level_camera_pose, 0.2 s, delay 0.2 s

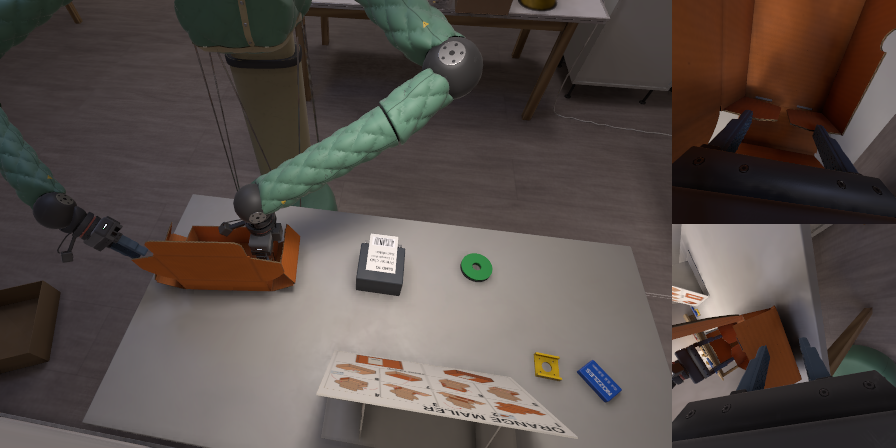R -548 865 511, 67 72 -15, -71 69 14, 42. L -198 872 516, 0 100 0, 4 0 100, 85. Base. Camera 959, -2 82 57, 100 3 0
R363716378567572485429569514042 L450718379500600500504500600085 B500500500

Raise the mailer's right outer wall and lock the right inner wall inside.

R364721373571569488431572502042 L451720379500600500504500600085
